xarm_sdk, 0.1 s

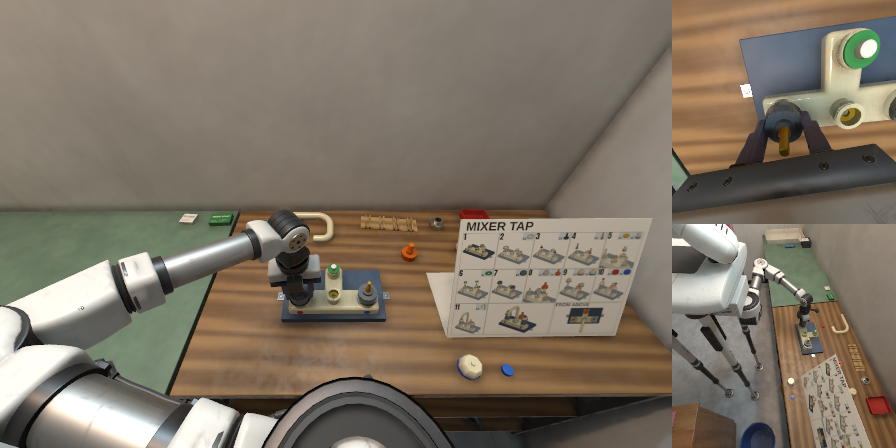R 554 169 879, 0 0 -100, 30 -95 0, 45. Base. Head 11 45. Camera 250 16 1445, 70 14 -70, 20 -98 0
arm.set_servo_cartesian([554.4, 169.5, 879.4, -179.9, -0.3, 17.6])
arm.set_gripper_position(346)
base.move(0.0, 0.0, 0.0)
head.move(11.3, 44.6)

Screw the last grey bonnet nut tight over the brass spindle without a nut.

arm.set_servo_cartesian([553.4, 169.4, 880.4, -179.9, -0.2, 15.9])
arm.set_gripper_position(431)
head.move(11.4, 44.6)
